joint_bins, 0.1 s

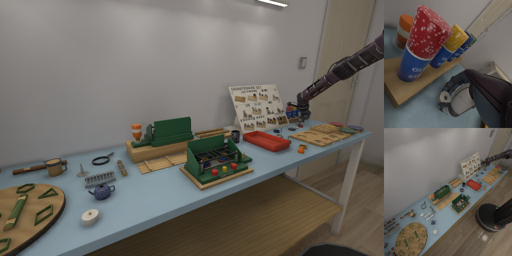R joints 51 58 -99 42 61 -50 112, 377 -614 13, 0 0 -100, -18 -98 0, 20, tips 12 22 105, 20 53 105, 6 55 105, -8 36 47, -18 35 43. Torso joints 752. Base. Camera 281 834 355, 55 -78 -29, -82 -57 -1

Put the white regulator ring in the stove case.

128 128 128 128 128 128 128 15 128 128 128 128 128 128 128 128 128 128 128 128 128 128 128 128 128 128 128
